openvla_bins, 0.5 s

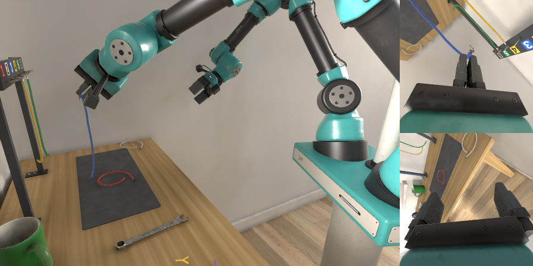R -15 -159 1014, -76 65 -3, 18 25 95, 94. L -281 -106 598, -75 38 54, -63 -64 -43, 5. Camera 397, -1 -94 -34

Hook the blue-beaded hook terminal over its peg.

128 128 128 128 128 128 255 100 109 125 64 144 158 0
